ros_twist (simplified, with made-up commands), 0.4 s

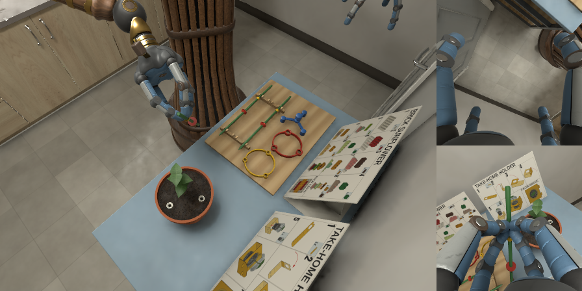R 728 -168 361, 85 31 -44, -23 -53 -82, 3, tips 0 -11 176, 12 1 176, 1 12 177, -11 -1 176. L 331 602 294, 0 -1 -100, 37 -93 1, 195, tips 0 110 179, 110 0 179, 0 -110 179, -110 0 179. Base. Camera 1127 -158 859, -50 10 -86, 21 98 0

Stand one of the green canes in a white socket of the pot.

right_twist: {linear: {x: 0.087, y: -0.137, z: 0.102}, angular: {x: -0.06, y: -0.59, z: 0.43}}
right_gripper: {position: 0.000}
right_thumb: {thumb_x: 0.000, thumb_y: 0.000, thumb_z: 0.000}
right_index: {index_x: 0.000, index_y: 0.000, index_z: 0.000}
right_middle: {middle_x: 0.000, middle_y: 0.000, middle_z: 0.000}
right_ring: {ring_x: 0.000, ring_y: 0.000, ring_z: 0.000}
left_twist: {linear: {x: 0.000, y: -0.001, z: 0.001}, angular: {x: 0.00, y: 0.00, z: 0.00}}
left_gripper: {position: 0.195}
left_thumb: {thumb_x: 0.000, thumb_y: 0.000, thumb_z: 0.000}
left_index: {index_x: 0.000, index_y: 0.000, index_z: 0.000}
left_middle: {middle_x: 0.000, middle_y: 0.000, middle_z: 0.000}
left_ring: {ring_x: 0.000, ring_y: 0.000, ring_z: 0.000}
cmd_vel: {linear: {x: 0.000, y: 0.000}, angular: {z: 0.000}}
